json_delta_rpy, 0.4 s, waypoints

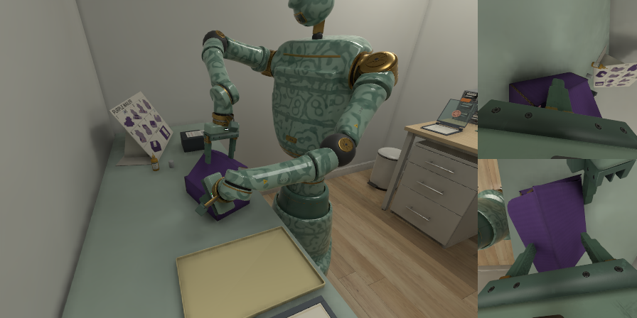R 506 -9 963, 13 0 -99, 99 3 13, 85. L 608 48 865, 10 -76 -64, 2 -64 76, 0. Base. Camera 863 581 1314, -53 -71 -46, -80 60 -1

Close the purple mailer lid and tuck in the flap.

{"right": {"position": {"x": 10.6, "y": 0.0, "z": -27.6}, "rotation": {"roll": 0.4, "pitch": -0.5, "yaw": 0.1}}, "left": {"position": {"x": 0.3, "y": -0.2, "z": -0.2}, "rotation": {"roll": -0.2, "pitch": 0.1, "yaw": 0.2}}}
